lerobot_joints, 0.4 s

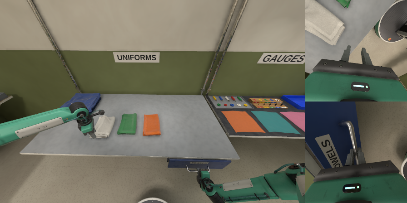R joints 40 53 -120 100 -34 -59 40, 386 -339 680, 71 -2 -70, -70 1 -72, 12. L joints 72 68 -87 113 -102 80 -20, 502 372 989, 0 1 -100, -91 -42 0, 34. Torso joints 761. Base. Head 0 40. Camera 141 0 1562, 76 0 -64, 0 -100 0
{"right_j1.pos": 39.9, "right_j2.pos": 53.2, "right_j3.pos": -119.6, "right_j4.pos": 99.7, "right_j5.pos": -33.7, "right_j6.pos": -59.0, "right_j7.pos": 40.0, "right_grip.pos": 11, "left_j1.pos": 71.9, "left_j2.pos": 68.3, "left_j3.pos": -87.4, "left_j4.pos": 112.6, "left_j5.pos": -102.1, "left_j6.pos": 79.8, "left_j7.pos": -19.7, "left_grip.pos": 31, "t1.pos": 761.2, "forward.pos": 0.0, "left.pos": 0.0, "turn_left.pos": 0.0, "pan.pos": 0.0, "tilt.pos": 39.9}

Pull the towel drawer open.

{"right_j1.pos": 39.2, "right_j2.pos": 53.5, "right_j3.pos": -119.9, "right_j4.pos": 100.6, "right_j5.pos": -34.1, "right_j6.pos": -59.7, "right_j7.pos": 39.9, "right_grip.pos": 0, "left_j1.pos": 71.9, "left_j2.pos": 68.4, "left_j3.pos": -87.4, "left_j4.pos": 112.7, "left_j5.pos": -102.1, "left_j6.pos": 79.8, "left_j7.pos": -19.7, "left_grip.pos": 31, "t1.pos": 761.4, "forward.pos": -0.1, "left.pos": 0.0, "turn_left.pos": 0.0, "pan.pos": 0.0, "tilt.pos": 39.9}
